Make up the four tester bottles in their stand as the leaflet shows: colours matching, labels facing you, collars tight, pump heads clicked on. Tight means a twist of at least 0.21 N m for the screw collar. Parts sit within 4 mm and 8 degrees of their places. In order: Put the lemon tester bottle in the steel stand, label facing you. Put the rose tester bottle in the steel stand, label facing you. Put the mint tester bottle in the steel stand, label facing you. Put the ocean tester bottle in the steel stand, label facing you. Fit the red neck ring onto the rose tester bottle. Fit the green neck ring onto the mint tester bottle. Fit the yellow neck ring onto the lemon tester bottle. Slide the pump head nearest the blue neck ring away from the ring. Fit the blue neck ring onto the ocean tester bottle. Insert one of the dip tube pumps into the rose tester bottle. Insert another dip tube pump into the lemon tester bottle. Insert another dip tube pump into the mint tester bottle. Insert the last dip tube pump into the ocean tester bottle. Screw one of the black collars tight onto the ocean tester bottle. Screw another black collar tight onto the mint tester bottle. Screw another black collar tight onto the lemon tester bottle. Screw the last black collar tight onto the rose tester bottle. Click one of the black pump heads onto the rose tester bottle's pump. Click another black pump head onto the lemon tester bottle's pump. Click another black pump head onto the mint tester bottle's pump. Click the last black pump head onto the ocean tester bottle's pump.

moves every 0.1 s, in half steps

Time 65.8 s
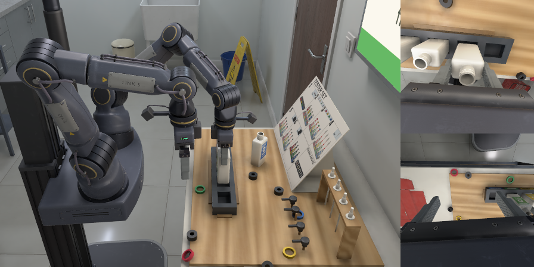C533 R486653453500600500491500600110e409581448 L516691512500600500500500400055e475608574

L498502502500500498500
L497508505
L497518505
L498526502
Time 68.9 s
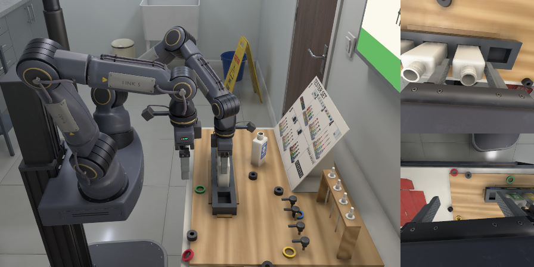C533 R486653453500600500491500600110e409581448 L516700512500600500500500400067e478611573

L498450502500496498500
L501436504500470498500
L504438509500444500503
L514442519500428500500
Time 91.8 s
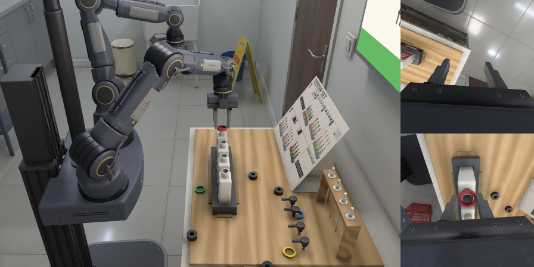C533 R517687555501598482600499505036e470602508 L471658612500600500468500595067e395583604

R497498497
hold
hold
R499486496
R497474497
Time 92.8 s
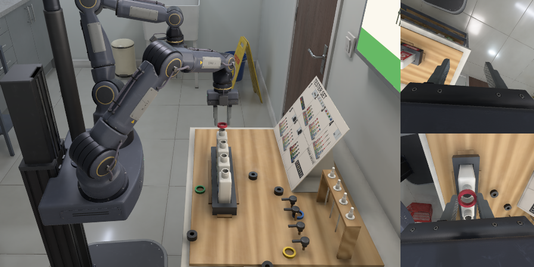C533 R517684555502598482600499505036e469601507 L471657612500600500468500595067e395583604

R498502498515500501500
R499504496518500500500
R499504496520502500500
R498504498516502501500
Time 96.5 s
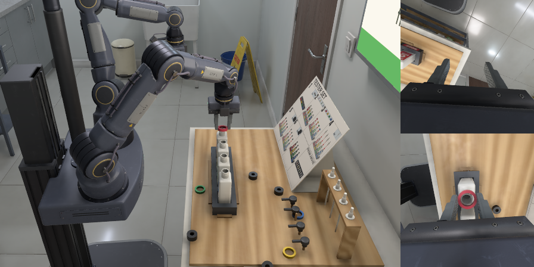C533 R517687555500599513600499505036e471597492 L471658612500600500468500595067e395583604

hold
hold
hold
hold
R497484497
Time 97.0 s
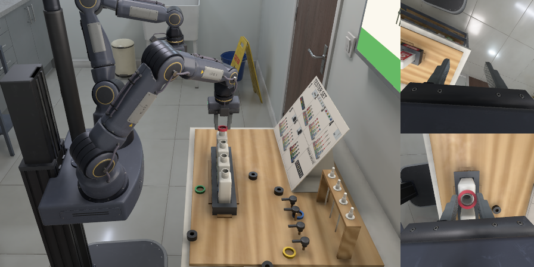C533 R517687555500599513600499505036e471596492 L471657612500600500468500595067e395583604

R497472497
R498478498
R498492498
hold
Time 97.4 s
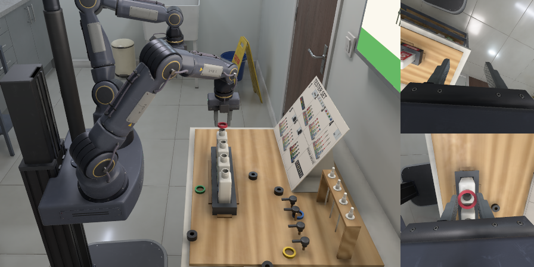C533 R517684555500599513600499505036e470595491 L471657612500600500468500595067e395583604

hold
R498500498506500501500
R498504498516500501500
R499506496520500500500
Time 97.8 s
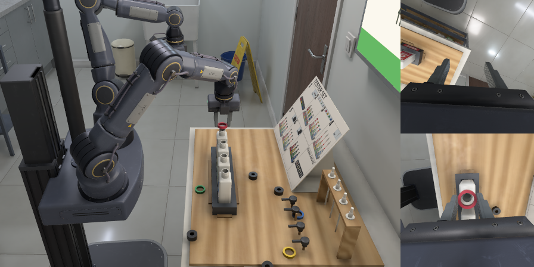C533 R517685555500598520600499505036e470595489 L471657612500600500468500595067e395583604

R499508496514500499500
R498510498
R498510498
R498510498
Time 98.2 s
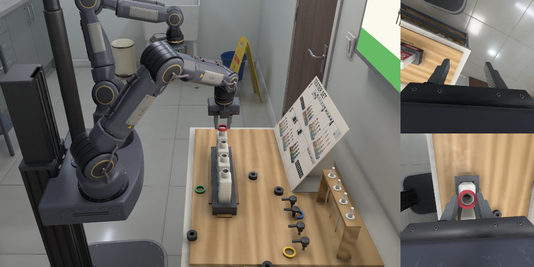C533 R517687554500597524600499504036e471595486 L471657612500600500468500595067e395583604

R498512498
R498512498
R497514497
R500498498
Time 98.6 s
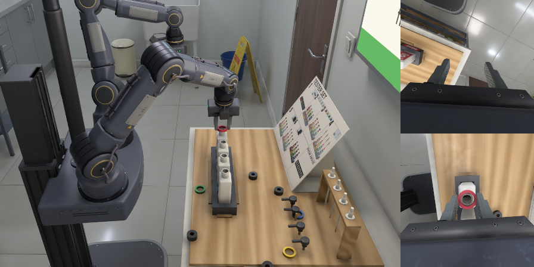C533 R517688554500597525600499504036e471596487 L471657612500600500468500595067e395583604

hold
R498498498
hold
hold
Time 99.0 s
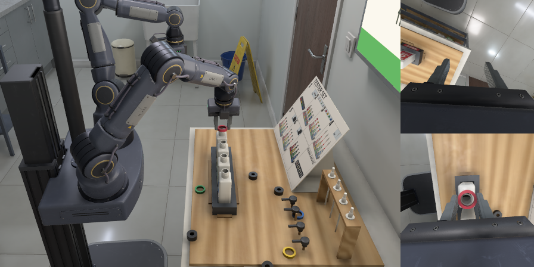C533 R517687554500597524600499504036e471595486 L471657612500600500468500595067e395583604

hold
R498486498
R498474498
R498478498
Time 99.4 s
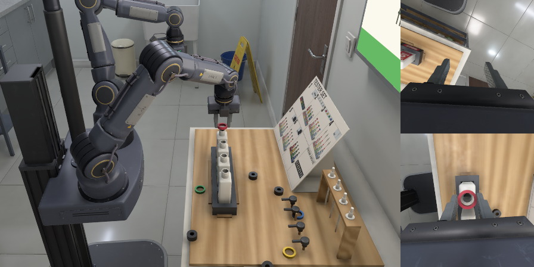C533 R517684554500597524600499504036e470595486 L471657612500600500468500595067e395583604

hold
hold
R500504498510500498500
R497508497517500494500
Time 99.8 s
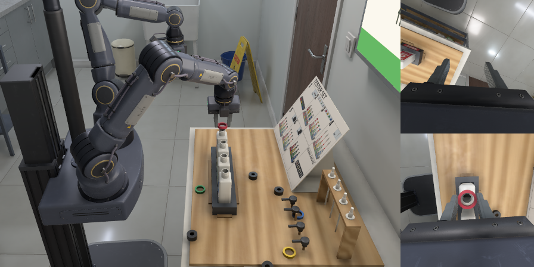C533 R517685555501596528600498504036e470594485 L471657612500600500468500595067e395583604

R497506495513500495500
hold
hold
hold
hold
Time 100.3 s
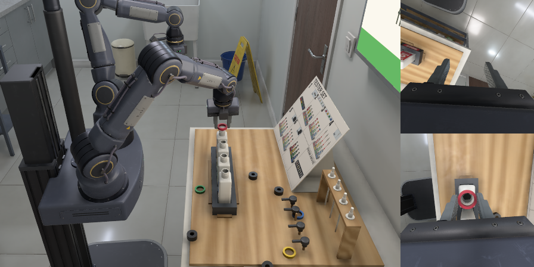C533 R517685554503595532600496504036e470594482 L471657612500600500468500595067e395583604

hold
R498500500
R498502500498500500500
R500504500
R500508498
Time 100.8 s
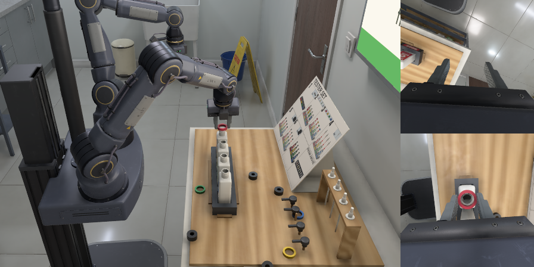C533 R517686555502595531600496504036e470594483 L471657612500600500468500595067e395583604

R497510497
R497512497
R498512498
R498512498
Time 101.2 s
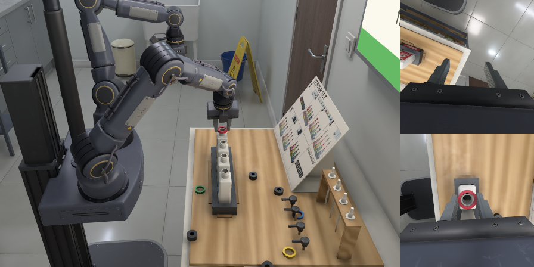C533 R517689554502595531600496504036e471595483 L471657612500600500468500595067e395583604

R500510498
R500508498
R500510498
R498510498
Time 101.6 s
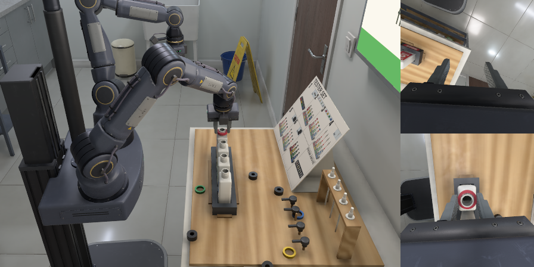C533 R517691554502595531600496504036e472596484 L471657612500600500468500595067e395583604

R498510498
hold
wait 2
R498498498500500500513
hold
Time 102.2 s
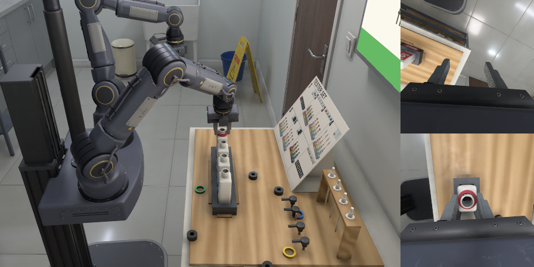C533 R517692554502595531600496504036e473596484 L471657612500600500468500595067e395583604

hold
hold
hold
hold
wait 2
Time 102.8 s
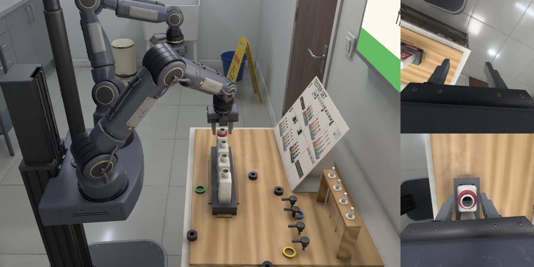C533 R517692555502595531600496504049e473596484 L471657612500600500468500595067e395583604

R497474495498492500500
R491450486496482501503
R477440458492466500500
R462452426489452498500
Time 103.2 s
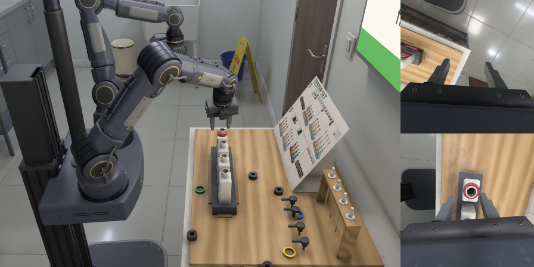C533 R514683549497596527597497522049e470594481 L471658612500600500468500595067e395583604

R452474402487444497500
R447500397487442497500
R447520397487442497500
R452536402487444495500e483494448
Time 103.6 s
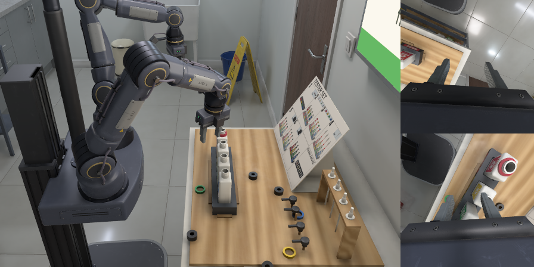C533 R504684528492598516580497560052e463589468 L471657612500600500468500595067e395583604

R458556409489444494500e493500459
R463572422490442492500
R471588441490444492500
R480598455490444490500
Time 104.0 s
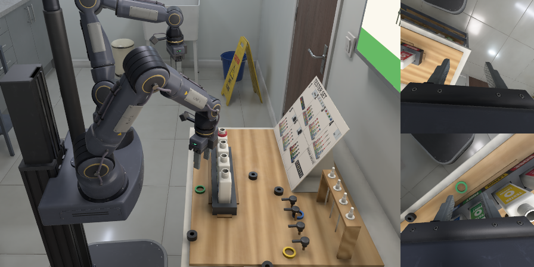C533 R497701513493600505548499587052e464590462 L471657612500600500468500595067e395583604

R487602470492446490500
R492596481496450489500
R496570491496464493500
R497538497499480494500
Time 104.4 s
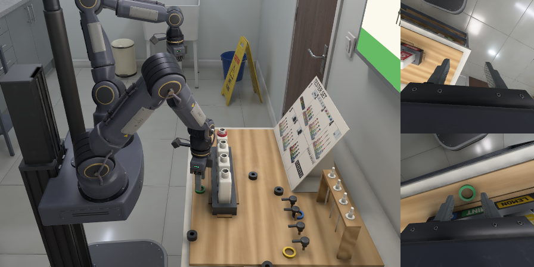C533 R496718509499600500519500598052e473596468 L471657612500600500468500595067e395583604

R498514500499492496500
hold
R500498498500500500500
R500498498
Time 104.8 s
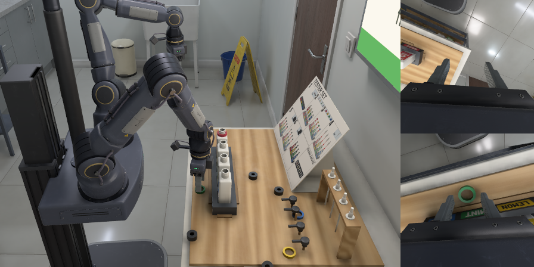C533 R496719509500600500517500599052e474597469 L471657612500600500468500595067e395583604

hold
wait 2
R498508498
R498516498
R498522498
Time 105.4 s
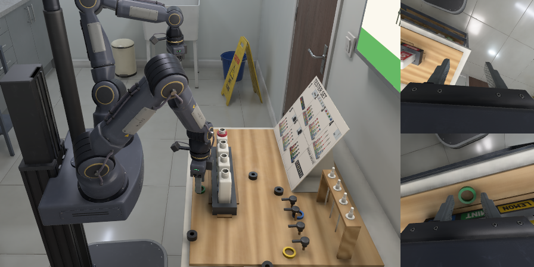C533 R496721509500600500517500599052e475598470 L471657612500600500468500595067e395583604

R500520498500500500472
R500514498
R498506498
R498502498
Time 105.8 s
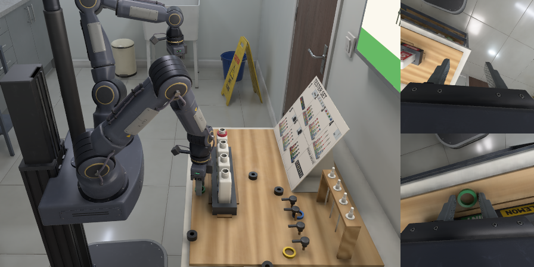C533 R496724509500600500517500599037e477599472 L471657612500600500468500595067e395583604

hold
hold
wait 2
R498484500e493496487
R498466500e483486477
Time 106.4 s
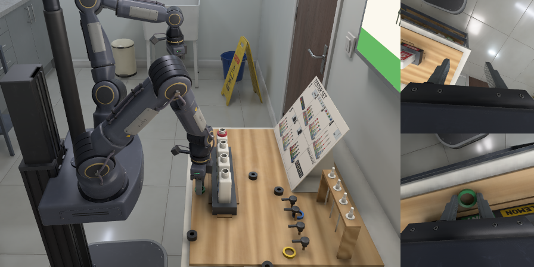C533 R496723509500600500517500599036e477599471 L471658612500600500468500595067e395583604

R500434498e464470465
R502410500
R506394501
R510392500500500500500
